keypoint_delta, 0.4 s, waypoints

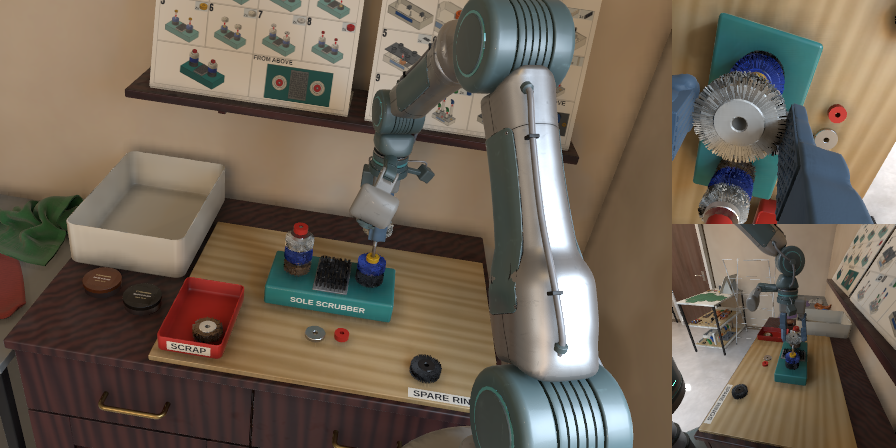R 152 653 1003, 0 100 0, -12 0 -99, 56. Camera 855, 6 54 84, 99 -11 0

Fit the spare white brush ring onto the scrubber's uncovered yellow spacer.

R501511499496500493500501512
